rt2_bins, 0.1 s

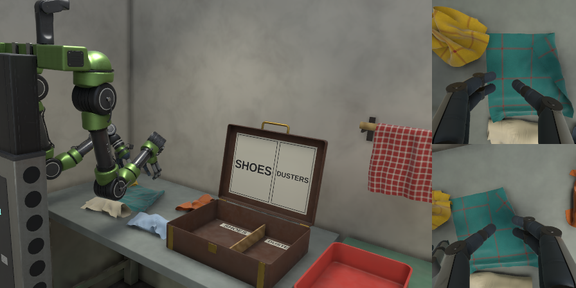R 544 -62 917, 32 10 -94, 2 -99 -10, 27, tips 0 -22 145, 12 21 147, -12 22 146. L 511 94 907, 27 0 -96, 0 -100 0, 27, tips 0 22 145, 12 -21 147, -12 -21 146. Base. Camera -783 -1378 1532, 80 56 -23, 58 -81 5

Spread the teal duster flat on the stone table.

0 133 135 122 131 135 129 202 128 128 128 128 128 128 128 128 128 128 130 121 126 134 129 201 128 128 128 128 128 128 128 128 128 128 128 128
